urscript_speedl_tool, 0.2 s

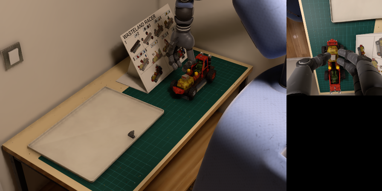R 157 972 1535, -1 100 1, -73 -1 68, 18, tips 0 -21 177, 15 20 178, -15 19 178. Base. Camera 1151, -1 59 80, 100 1 0

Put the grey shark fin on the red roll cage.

speedl(in_tool([0.241, -0.003, 0.036, 0.03, 0.01, -0.82]), a=5)
rq_move(225)
set_thumb([0.000, 0.000, 0.000])
set_index([0.000, 0.000, 0.000])
set_middle([0.000, 0.000, 0.000])
set_base([0.000, 0.000, 0.00])
